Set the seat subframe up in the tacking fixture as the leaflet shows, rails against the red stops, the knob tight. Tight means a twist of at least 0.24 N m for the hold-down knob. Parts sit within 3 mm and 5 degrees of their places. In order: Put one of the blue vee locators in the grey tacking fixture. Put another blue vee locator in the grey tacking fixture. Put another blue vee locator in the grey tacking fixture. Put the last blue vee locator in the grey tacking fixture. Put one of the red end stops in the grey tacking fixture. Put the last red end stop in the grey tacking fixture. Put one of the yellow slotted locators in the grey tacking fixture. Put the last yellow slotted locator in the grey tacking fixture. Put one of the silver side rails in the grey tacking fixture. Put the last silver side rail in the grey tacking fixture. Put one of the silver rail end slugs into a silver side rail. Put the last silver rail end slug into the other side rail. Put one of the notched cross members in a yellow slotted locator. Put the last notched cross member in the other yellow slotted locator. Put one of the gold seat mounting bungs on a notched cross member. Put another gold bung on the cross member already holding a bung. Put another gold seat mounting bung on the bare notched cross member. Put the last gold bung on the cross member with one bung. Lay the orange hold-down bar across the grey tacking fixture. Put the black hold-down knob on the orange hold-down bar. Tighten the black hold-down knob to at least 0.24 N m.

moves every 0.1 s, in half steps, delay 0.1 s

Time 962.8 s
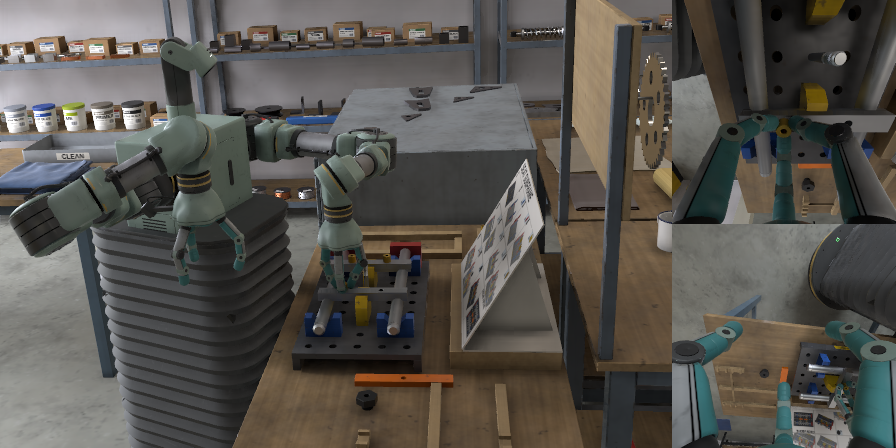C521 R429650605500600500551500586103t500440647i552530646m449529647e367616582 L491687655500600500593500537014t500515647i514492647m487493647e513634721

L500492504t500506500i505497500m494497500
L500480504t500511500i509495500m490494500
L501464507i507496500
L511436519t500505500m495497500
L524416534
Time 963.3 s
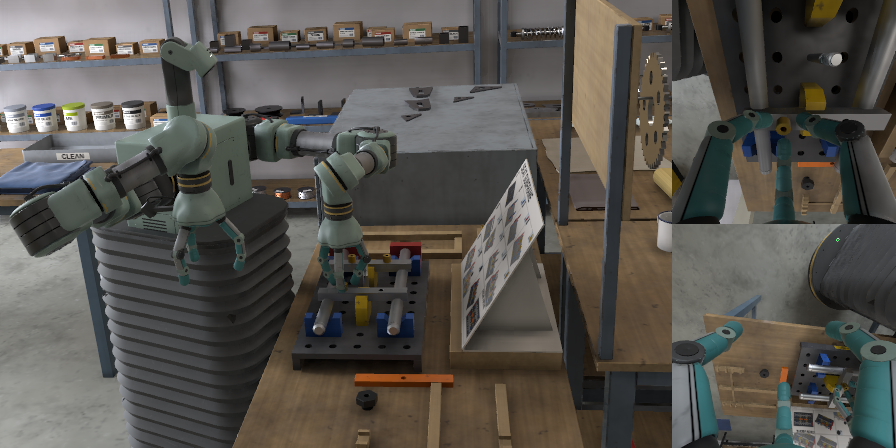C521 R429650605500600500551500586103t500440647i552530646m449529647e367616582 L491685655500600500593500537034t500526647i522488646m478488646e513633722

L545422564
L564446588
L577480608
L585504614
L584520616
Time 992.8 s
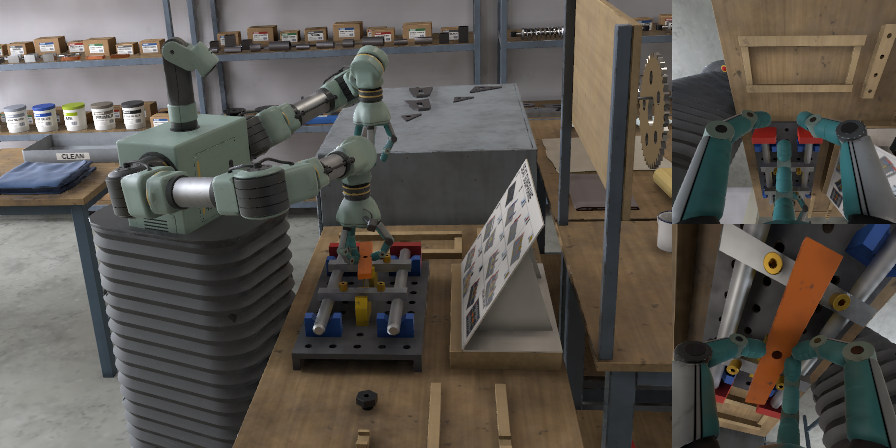C521 R501682673500600502402500522023t500471632i518508632m503509631e455620618 L514650763500600500593500536035t500526647i522487647m477487647e500616826

R495496502505512498500
R495496502503510499500
R495500502503508499500
R496506503i499489496
R497508501
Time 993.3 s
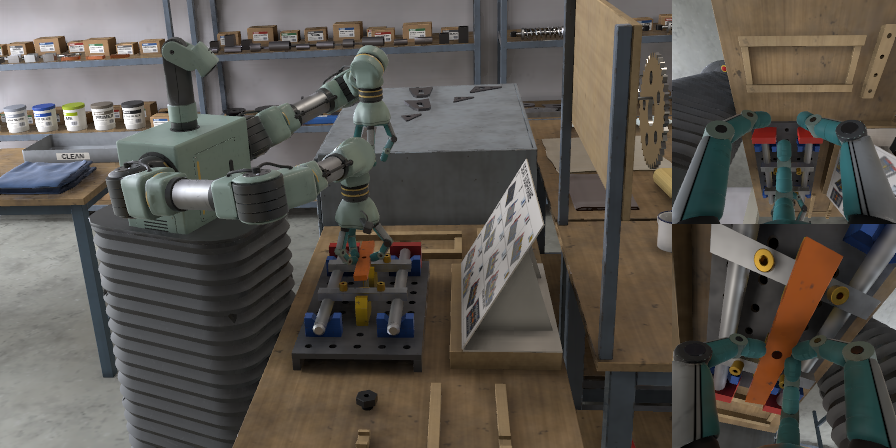C521 R501682674501600505404500529023t500471632i518508632m503509631e455622616 L514650762500600500593500536035t500526647i522487647m477487647e500616826

R498510499
R496508498
R496508498
R496508500
R496510500
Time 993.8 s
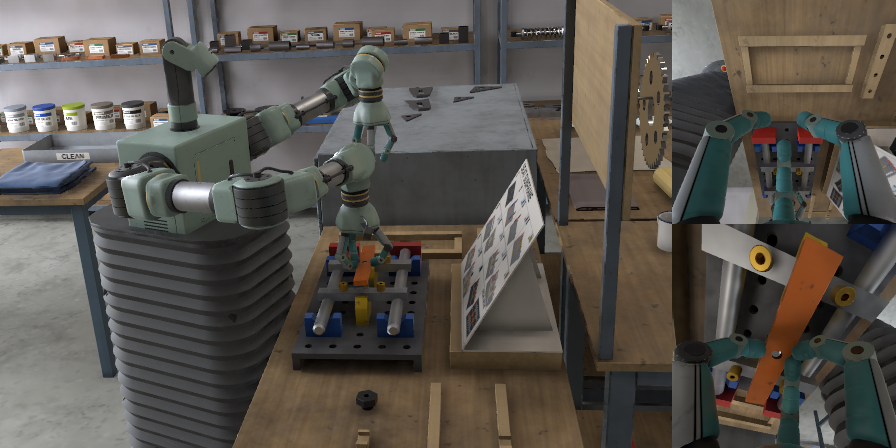C521 R501685674501600505404500529023t500471632i518508632m503509631e455624616 L514650763500600500593500536035t500526647i522487647m477487647e500616826

R496510500
R496510500
R496508498
R496508500
R496508500
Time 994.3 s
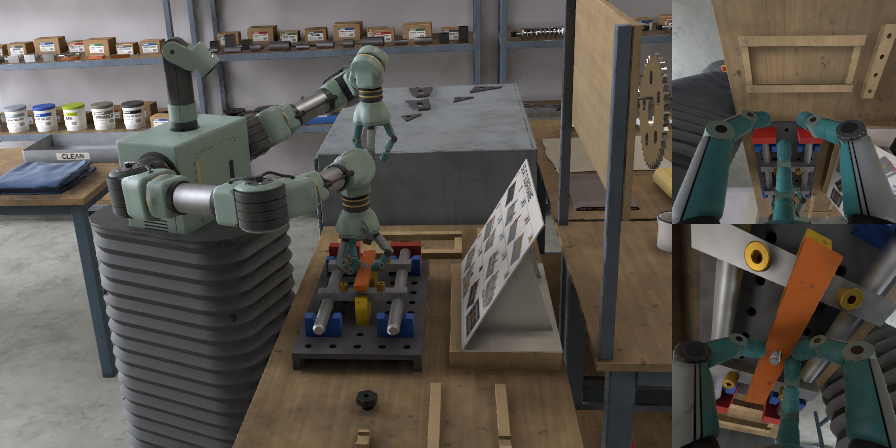C521 R501688674501600505404500529023t500470632i518508632m503509631e455626616 L514650763500600500593500536035t500526647i522487647m477487647e500616826

R496506500
R496504500
R498502499
R498500499
hold
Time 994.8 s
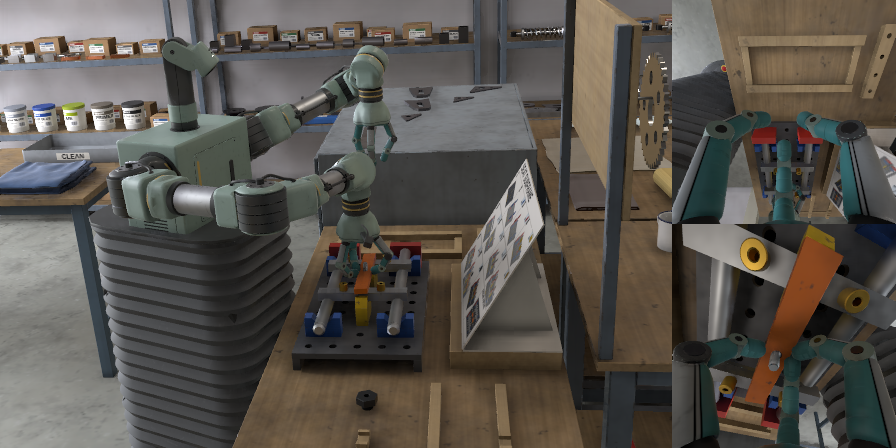C521 R501690674501600505404500529023t500470632i518508632m503509631e455627616 L514650763500600500593500536035t500526647i522487647m477487647e500616826

hold
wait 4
R496500500500500500500t500514492i498496498m499489497
Rt500501499i500499500m500499500
Rt500499502i501501500m499501500
R496498498t500499503i503501500m497501500
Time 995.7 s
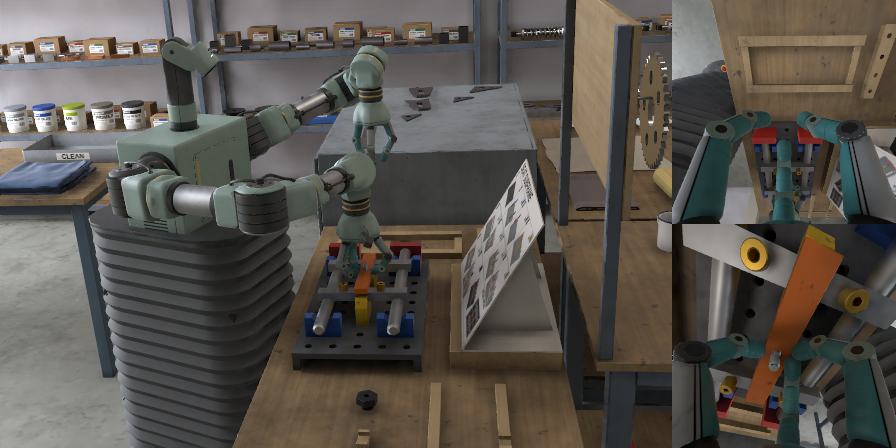C521 R501690674501600505404500529023t500470632i518508632m503509630e455627616 L514650763500600500593500536035t500526647i522487647m477487647e500616826

Rt500497506i504502500m496502501
R496494498t500496507i509506500m488504501
R498480499t500485510i513509507m473508501
R498464495500498500500t500488508i510508507m470510508
R499438475500492500500t500494504m477507508
